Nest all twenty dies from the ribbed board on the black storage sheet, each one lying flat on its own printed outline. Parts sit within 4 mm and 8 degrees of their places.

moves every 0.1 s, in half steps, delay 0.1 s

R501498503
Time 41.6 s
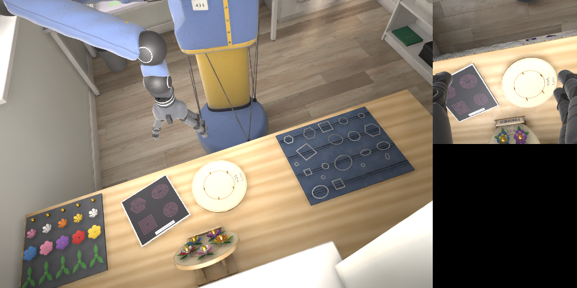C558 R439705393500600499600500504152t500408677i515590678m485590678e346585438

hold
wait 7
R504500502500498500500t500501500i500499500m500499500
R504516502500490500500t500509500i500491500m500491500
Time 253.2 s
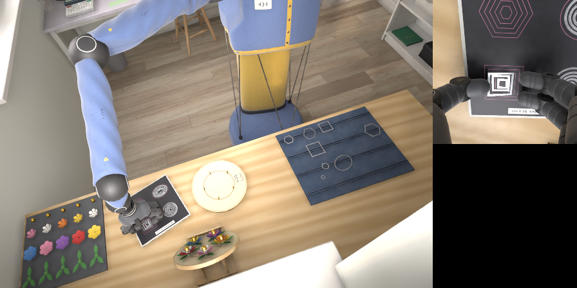C558 R396762328500600500586499552038t500469659i515529660m485529660e382635429

R502500501
R502504501500498500500
R503506503500496500500
R503504503
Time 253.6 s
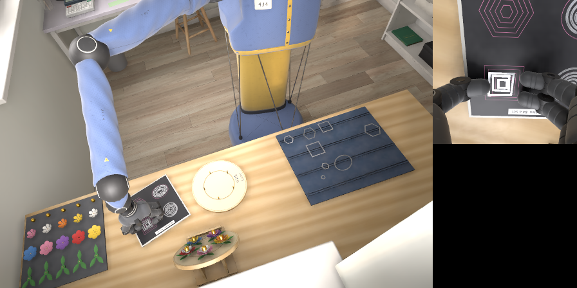C558 R396763328500600501585499552038t500469659i515529660m485529660e382635429

hold
R503498503t500501499
R505496504
R507496505t500501500
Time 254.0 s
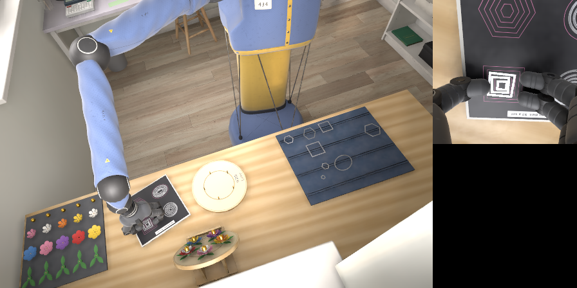C558 R396764328500600501585499553037t500469658i515529660m485529660e382636429

R507496505
R507496505
hold
hold
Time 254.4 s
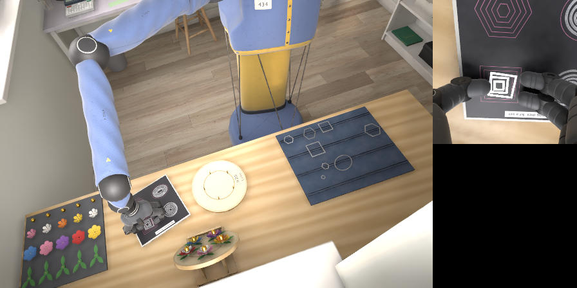C558 R397764328500600501585499553037t500470659i515529660m485529660e382636429

hold
hold
R500496500
R498496499
R498496499
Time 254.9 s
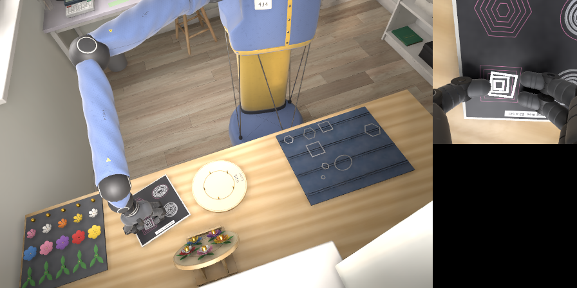C558 R397764328500600501585499553037t500470659i515529660m485529660e382636429

hold
R499496502
hold
hold
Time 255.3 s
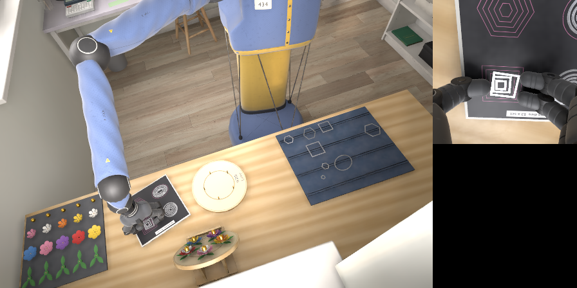C558 R397764328500600501585499553037t500470659i515529660m485529660e382636429

R502496501
R498496499
R496496498
R496496500
R497496501
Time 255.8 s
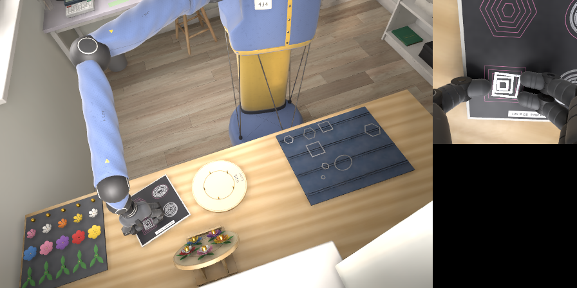C558 R396764327500600501585499553037t500470659i515529660m485529660e383636429

R498496499
hold
hold
hold
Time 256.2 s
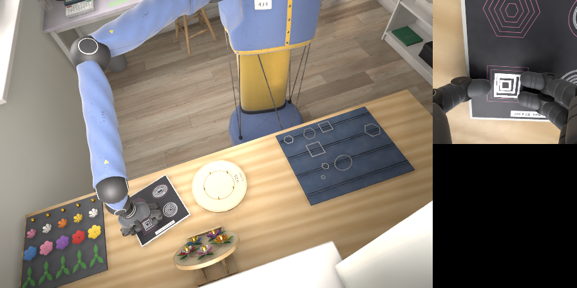C558 R395764327500600501585499553037t500470659i515529660m485529660e383636428

R503496503
R505496504t500499500
R505494504
R503492503
R503488503
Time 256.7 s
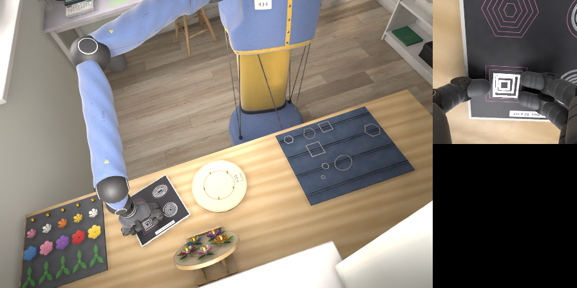C558 R396764327500600501585499553037t500469659i515529660m485529660e383636429

R503484503
hold
hold
R501496503500498500500
